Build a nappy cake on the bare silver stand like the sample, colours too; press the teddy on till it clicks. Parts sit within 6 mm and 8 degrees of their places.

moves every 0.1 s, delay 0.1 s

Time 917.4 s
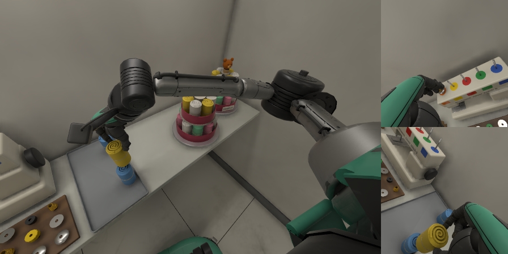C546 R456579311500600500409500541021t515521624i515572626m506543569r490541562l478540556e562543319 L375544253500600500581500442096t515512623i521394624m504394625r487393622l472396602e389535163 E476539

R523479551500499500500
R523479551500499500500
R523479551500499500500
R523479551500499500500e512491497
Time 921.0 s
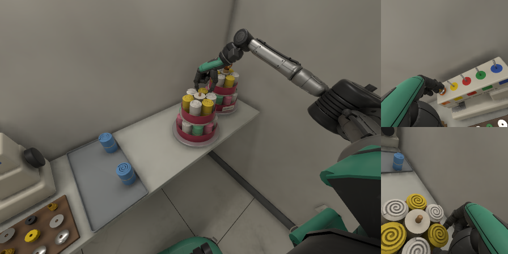C546 R520583383496599491406500534020t515522624i515572625m506543569r490541562l478540556e587545311 L375544253500600500581500442096t515512623i521394624m504394625r487393622l472396602e389535163 E476539

hold
R500500499t499502500i500497500
R500501500t500501500i500499500
R500501500t500499500i500501500
Ri500501500
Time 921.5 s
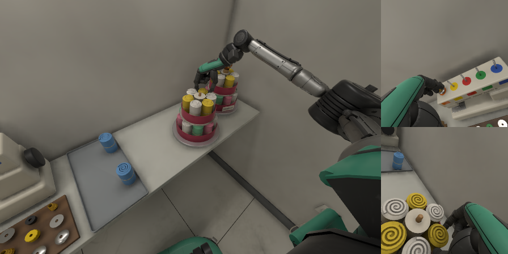C546 R520583383496600491406499534021t515522624i515572625m506543569r490541562l478540556e588545311 L375544253500600500581500442096t515512623i521394624m504394625r487393622l472396602e389535163 E476539

R500499500t500498500i500502500
R500496500t500497500i500503500
R500490499t500495500i500505500m500500501r500500501l500500501
R500485499m500500503r500500502l500500502e501492501
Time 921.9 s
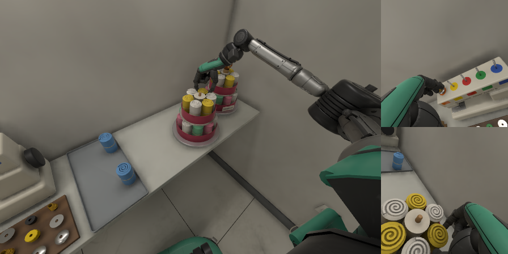C546 R520582383496600491406500534025t515519624i515575625m506543569r490541562l478540556e587545311 L375544253500600500581500442096t515512623i521394624m504394625r487393622l472396602e389535163 E476539

R500484500t500497500i500503500m500500504
R500486500t500498500r500500502
R500492500m500500502r500500502l501500501
hold
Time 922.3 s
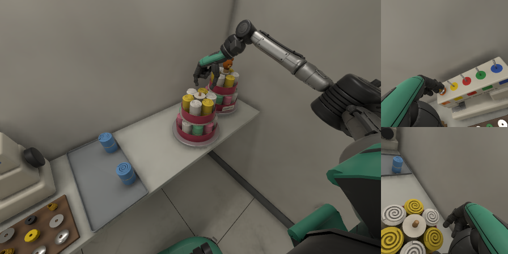C546 R520576383496600491406499534030t515515624i515578625m506543573r490541564l478540558e588542311 L376544253500600500581500442096t515512623i521394624m504394625r487393622l472396602e389535163 E476539

Rr500500502
Rl500499501
R499499498
R493497488500499500500
R486495477501497499500
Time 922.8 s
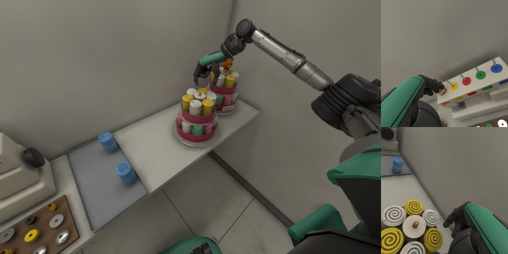C546 R519576383496600491406499534031t515515624i515578625m506543574r490541566l479539559e588542311 L376544253500600500581500442096t515512623i521394624m504394625r487393622l472396602e389535163 E476539

R478493465502496499500
R474492457502495499500
R471491452501494499500
R470491452501494499500
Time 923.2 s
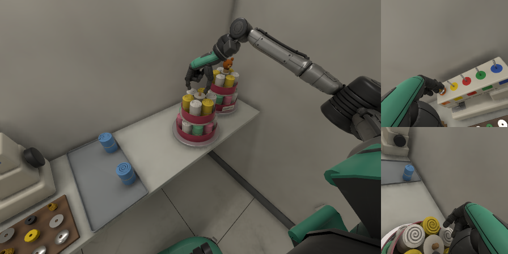C546 R510573368498600494404500529031t515515624i515578625m506543574r490541566l478539559e592542308 L376544253500600500581500442096t515512623i521394624m504394625r487393622l472396602e389535163 E476539

R470490453502494500500e504495498
R471491453502494500500
R471490453501494499500
R470491452501494499500
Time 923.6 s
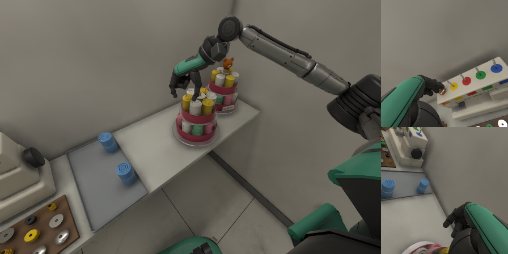C546 R498569349499600497402500521031t515515624i515578625m506543574r490541566l478539559e594540307 L376544253500600500581500442096t515512623i521394624m504394625r487393622l472396602e389535163 E476539

R471491453502494500500
R473492456502495500500
R478493464501496500500
R484495475501497500500
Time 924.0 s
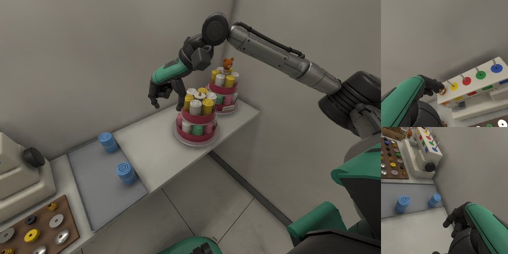C546 R486565331500600500401500513031t515515624i515578625m506543574r490541566l478539559e590540310 L376544253500600500581500442096t515512623i521394624m504394625r487393622l472396602e389535163 E476539

R492497487
hold
hold
hold
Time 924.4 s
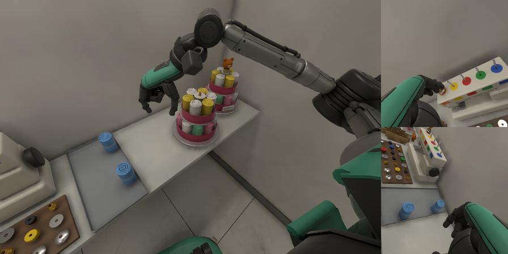C546 R483564326500600500401500511031t515515624i515578625m506543574r490541566l478539559e587540311 L376544253500600500581500442096t515512623i521394624m504394625r487393622l472396602e389535163 E476539

B500502500
B499505501
B498510502
B497515504
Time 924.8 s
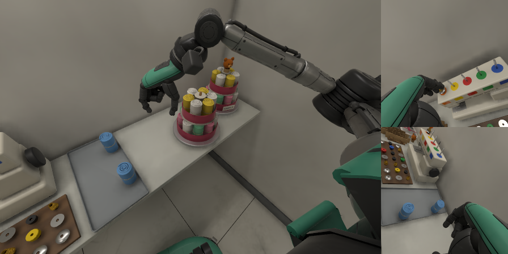C547 R483564326500600500401500511031t515515624i515578625m506543574r490541566l478539559e587540311 L375544253500600500581500442096t515512623i521394624m504394625r487393622l472396602e389535163 E476539

B496521505
B495525506
B495530507
B494535508
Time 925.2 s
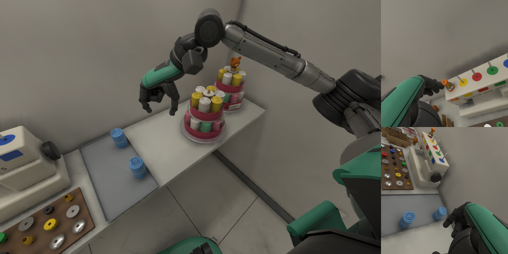C546 R483564326500600500401500511031t515515624i515578625m506543574r490541566l478539559e589540312 L376544253500600500581500442096t515512623i521394624m504394625r487393622l472396602e390535164 E476539

B493539509
B492543510
R499499498 B491546511
B490550511
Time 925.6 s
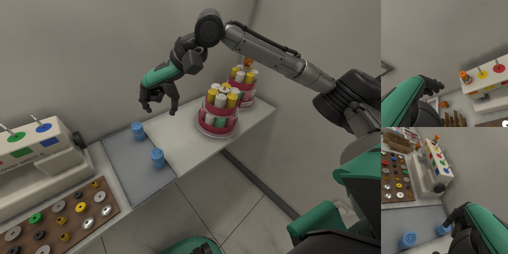C546 R483564326500600500401500511031t515515624i515578625m506543574r490541566l478539559e590540312 L376544253500600500581500442096t515512623i521394624m504394625r487393622l472396602e391535164 E476539

B490552512
B490555513
B489556514
B489558513
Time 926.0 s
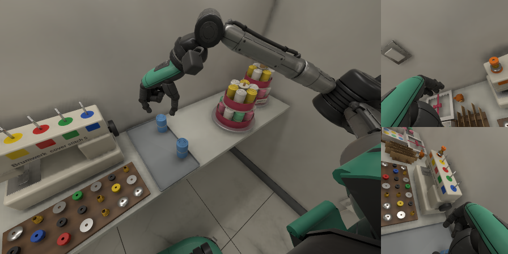C546 R483564326500600500401500511031t515515624i515578625m506543574r490541566l478539559e590540312 L376544253500600500581500442096t515512623i521394624m504394625r487393622l472396602e391535165 E476539

B489559513
B489560514
B488559514
B489558514
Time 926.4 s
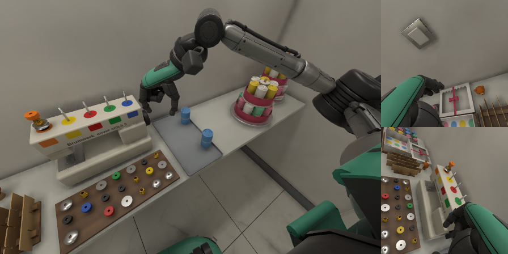C546 R483564326500600500401500511031t515515624i515578625m506543574r490541566l478539559e590540313 L376544253500600500581500442096t515512623i521394624m504394625r487393622l472396602e392535165 E476539

B489557513
B490556513
B490554512
B490552512
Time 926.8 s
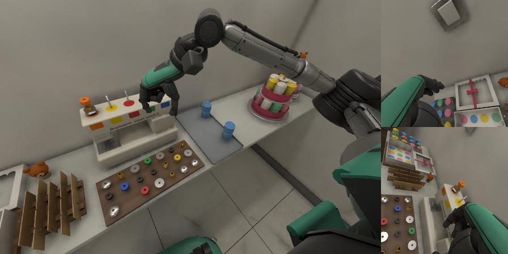C546 R483564326500600500401500511031t515515624i515578625m506543574r490541566l478539559e590540313 L376544253500600500581500442096t515512623i521394624m504394625r487393622l472396602e392535165 E476539

B490549512
B491545511
B493541510
B493537508
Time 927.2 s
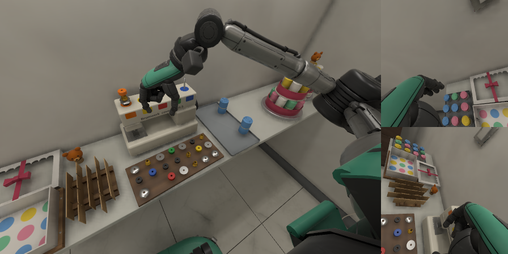C546 R483564326500600500401500511031t515515624i515578625m506543574r490541566l478539559e590540313 L376544253500600500581500442096t515512623i521394624m504394625r487393622l472396602e391535165 E476539

B494533507
B495529506
B496524506
B496519505
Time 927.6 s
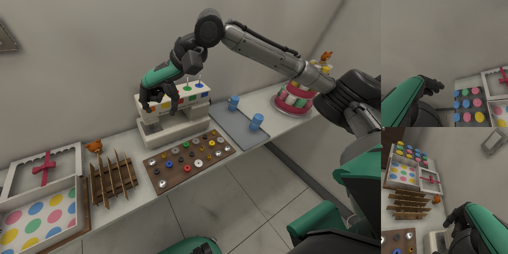C546 R483564326500600500401500511031t515515624i515578625m506543574r490541566l478539559e589540312 L376544253500600500581500442096t515512623i521394624m504394625r487393622l472396602e391535164 E476539

B497513503
B499508502
hold
hold
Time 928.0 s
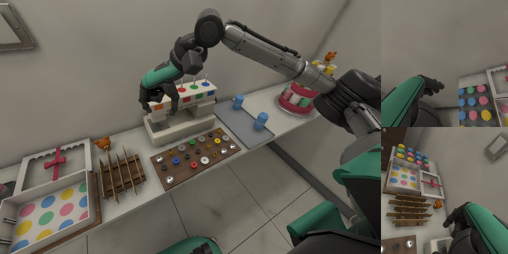C546 R483564326500600500401500511031t515515624i515578625m506543574r490541566l478539559e588540312 L376544253500600500581500442096t515512623i521394624m504394625r487393622l472396602e390535163 E476539

hold
hold
hold
hold
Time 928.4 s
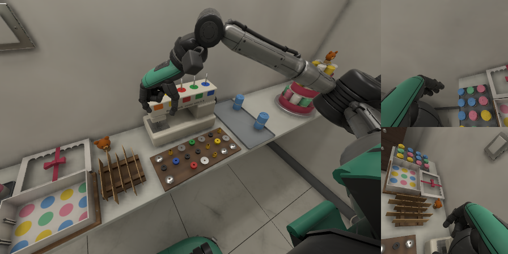C546 R483564326500600500401500511031t515515624i515578625m506543574r490541566l478539559e587540311 L376544253500600500581500442096t515512623i521394624m504394625r487393622l472396602e389535163 E476539

hold
hold
E504499
E523497
E555493
